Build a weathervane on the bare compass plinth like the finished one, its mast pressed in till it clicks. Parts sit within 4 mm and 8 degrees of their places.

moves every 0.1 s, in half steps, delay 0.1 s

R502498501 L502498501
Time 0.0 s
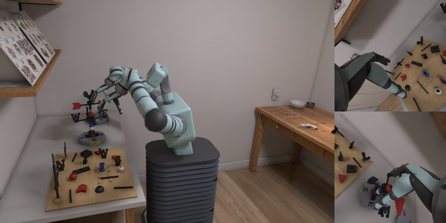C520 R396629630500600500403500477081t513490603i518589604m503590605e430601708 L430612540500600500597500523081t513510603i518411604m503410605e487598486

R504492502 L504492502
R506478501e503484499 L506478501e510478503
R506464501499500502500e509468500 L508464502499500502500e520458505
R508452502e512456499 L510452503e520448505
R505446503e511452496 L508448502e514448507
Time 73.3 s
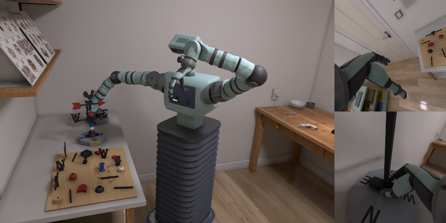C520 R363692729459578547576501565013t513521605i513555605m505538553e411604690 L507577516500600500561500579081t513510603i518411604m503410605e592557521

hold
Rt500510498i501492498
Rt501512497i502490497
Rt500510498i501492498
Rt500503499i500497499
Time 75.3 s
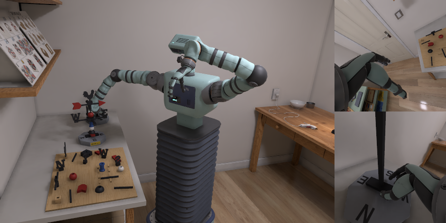C520 R366688725459578547576501565020t513518604i513565605m505536561e411600691 L507577516500600500561500579081t513510603i518411604m503410605e592557521

R547442470t499491501
R547428481
R547420488
R547416490
R550412489
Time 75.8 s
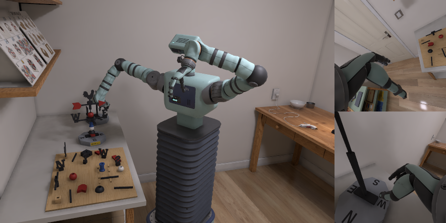C520 R378671718458578547576501565026t512513604i513566605m505536562e417582698 L507577516500600500561500579081t513510603i518411604m503410605e592557521

R550408489
R547406488
R542404483e555452528
R533410470
R527424460
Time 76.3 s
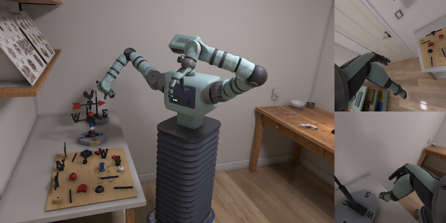C520 R390646713458578546576501565027t512512604i513567605m505536562e432565707 L508577516500600500561500579081t513510603i518411604m503410605e592557521

R516448459498500499500
R507472463496498498500
R502488479
hold
hold
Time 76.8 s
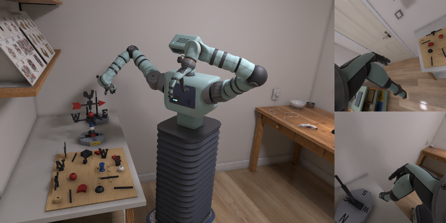C520 R392637705459579545575502566027t512512604i513567605m505536562e436561708 L507577516500600500561500579081t513510603i518411604m503410605e592557521

hold
R504496502500498500500
B500508500
B501523500
B502538499
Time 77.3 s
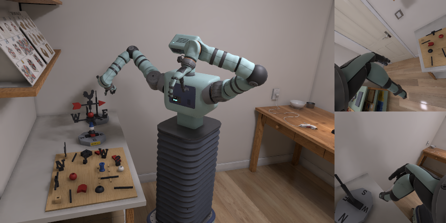C520 R394638704459580544575502567027t512512604i513567605m505536562e440561705 L509577515501600500561500579081t513510603i518411604m503410605e596557518

B503549499
B503554500
B503553500
B503547499
B502536499
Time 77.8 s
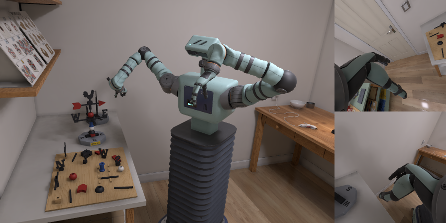C520 R416636684458579545575502566027t512512604i513567605m505536562e457560690 L532578495499600501561500579081t513510603i518411604m503410605e613557503

B501520500
hold
hold
hold
hold
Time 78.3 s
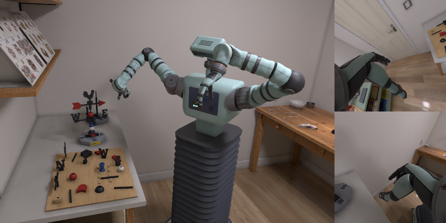C520 R420637681459579545575502566027t512512604i513567605m505536562e464561684 L534577492500600500562500579081t513510603i518411604m503410605e619556496

hold
R510492494
hold
hold
hold
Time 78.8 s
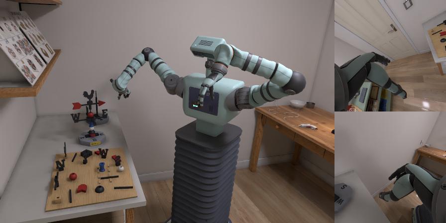C520 R421637681458579545575502566027t512512604i513567605m505536562e464561684 L535577491500600500561500579081t513510603i518411604m503410605e620557496

R499500484498498499500t500495500i500505500
R499500462494494499500t500490500i500511500
R498510438492488498500t500485500i500515500
R495522421489484499500t500482499i500514500
R493532416488480496500t500486498i500511499
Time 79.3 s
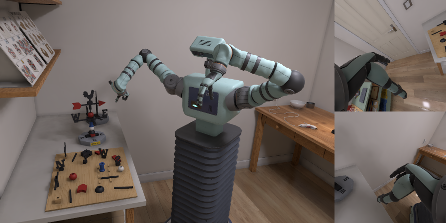C520 R419640670457582538570504571044t512501605i513579605m505536562e461563682 L535577492500600500561500579081t513510603i518411604m503410605e619557496

R491540415487476495500i500508499
R496546415488474494500
R499548417490470493500
R503546419492468494500
R509544420492466494500
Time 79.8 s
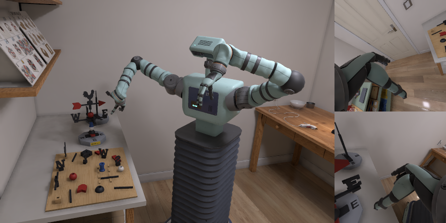C520 R417652646455587519551508585060t512490603i513588604m505536562e448574675 L535577492500600500561500579081t513510603i518411604m503410605e619556496

R512538423494466495500
R515534427497466496500
R516530429499466497500
R516526429499466497500
R515520431499466497500e476534454
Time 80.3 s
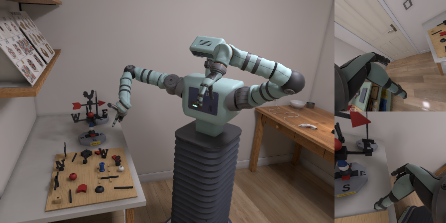C520 R420663625455589502522509597060t512490603i513588604m505536562e438587664 L535577492500600500561500579081t513510603i518411604m503410605e620556496

R516516432500464500500
R516514434502464501500
R516514434502466501500
R514514433501466503500
R513514435503466504500
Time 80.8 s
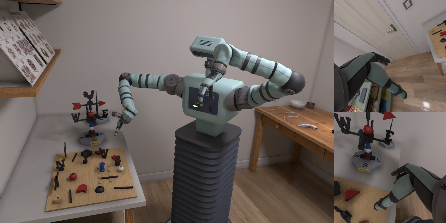C520 R423669605457590489489507599060t512490603i513588604m505536562e433597651 L535577492500600500561500579081t513510603i518411604m503410605e620556497

R513518435503466504500
R512524437502466505500
R513534439501466507500
R512544445501466507500
R509554460501468507500
